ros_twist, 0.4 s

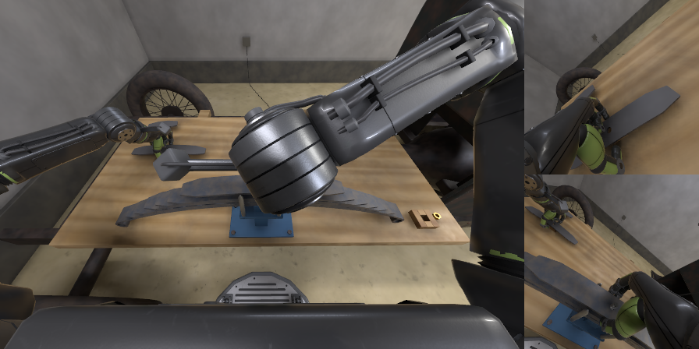R 299 3 173, 3 1 -100, 100 1 3, 33, tips 15 21 124, 23 71 126, 6 69 125, -11 43 56, -22 42 51. L 558 341 11, 0 0 -100, -100 0 0, 32, tips 16 -14 109, 16 -79 110, 6 -44 74, -10 -40 66, -22 -39 60. Base. Head 0 52. Camera 97 2 467, 61 0 -79, 0 -100 0

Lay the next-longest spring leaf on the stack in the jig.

right_twist: {linear: {x: 0.000, y: 0.000, z: -0.010}, angular: {x: 0.00, y: 0.00, z: 0.00}}
right_gripper: {position: 0.051}
right_thumb: {thumb_x: 0.001, thumb_y: -0.043, thumb_z: 0.003}
right_index: {index_x: 0.001, index_y: 0.041, index_z: 0.002}
right_middle: {middle_x: 0.000, middle_y: 0.038, middle_z: 0.002}
right_ring: {ring_x: 0.001, ring_y: -0.003, ring_z: 0.006}
right_little: {little_x: -0.001, little_y: -0.002, little_z: 0.002}
left_twist: {linear: {x: 0.000, y: 0.000, z: 0.000}, angular: {x: 0.00, y: 0.00, z: 0.00}}
left_gripper: {position: 0.023}
left_thumb: {thumb_x: 0.003, thumb_y: -0.012, thumb_z: 0.000}
left_index: {index_x: 0.000, index_y: 0.000, index_z: 0.000}
left_middle: {middle_x: 0.000, middle_y: 0.000, middle_z: 0.000}
left_ring: {ring_x: 0.000, ring_y: 0.000, ring_z: 0.000}
left_little: {little_x: 0.000, little_y: 0.000, little_z: 0.000}
cmd_vel: {linear: {x: 0.000, y: 0.000}, angular: {z: 0.000}}
head: {pan: 0.00, tilt: 0.00}
